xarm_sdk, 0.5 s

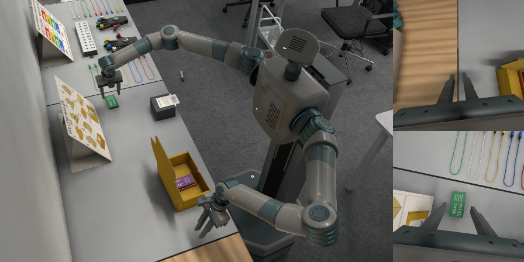R 667 -656 75, 0 -26 -97, -100 1 0, 74. L 581 289 119, 38 2 -93, 6 -100 0, 24. Base. Camera 912 829 1427, -31 -58 -75, -90 43 4
right.set_servo_cartesian([667.2, -656.2, 75.0, 179.9, -15.0, -90.5])
right.set_gripper_position(494)
left.set_servo_cartesian([580.9, 288.7, 118.7, 179.9, -22.1, 3.6])
left.set_gripper_position(161)
base.move(0.0, 0.0, 0.0)

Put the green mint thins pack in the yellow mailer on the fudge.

right.set_servo_cartesian([666.9, -662.1, 19.5, 180.0, -15.0, -90.5])
left.set_servo_cartesian([581.1, 288.6, 118.7, 179.9, -22.0, 3.7])
base.move(0.0, 0.2, 0.0)
